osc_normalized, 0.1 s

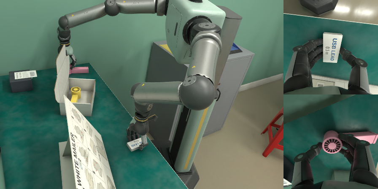R 688 -338 853, -1 -1 -100, -99 -14 1, 49, tips 0 -30 144, 23 28 145, 0 36 147, -23 28 146. L 306 319 819, 0 -1 -100, -39 92 -1, 43, tips 0 32 145, 23 -28 147, 0 -28 147, -23 -29 147. Base. Camera 498 1056 1622, -19 -80 -57, -98 15 12

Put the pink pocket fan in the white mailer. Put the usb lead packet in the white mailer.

[0.000, 0.000, 0.000, 0.000, 0.000, 0.000, 0.47, 0.000, 0.008, 0.000, 0.000, 0.000, 0.000, 0.000, 0.000, 0.000, 0.000, 0.000, 0.000, 0.000, 0.000, 0.000, 0.000, 0.000, 0.000, 0.60, 0.000, -0.020, -0.007, 0.000, 0.014, -0.003, 0.000, 0.014, -0.003, 0.000, 0.011, -0.004, 0.000, 0.000, 0.000]
